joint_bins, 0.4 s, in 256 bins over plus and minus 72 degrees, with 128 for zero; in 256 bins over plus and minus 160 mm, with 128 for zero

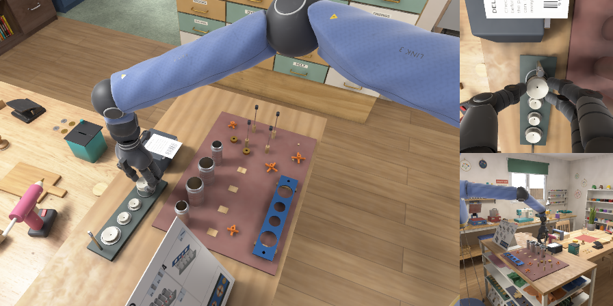R joints 88 9 -119 61 -63 12 -51, 936 -41 75, 0 0 -100, -96 -27 0, 35, tips 0 -29 176, 15 29 178, -15 28 177. Torso joints 917. Base. Camera 366 212 909, 41 -49 -77, -75 -66 2

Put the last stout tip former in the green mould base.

127 127 128 126 129 128 127 34 128 128 128 128 128 128 128 128 128 128 128 128 128
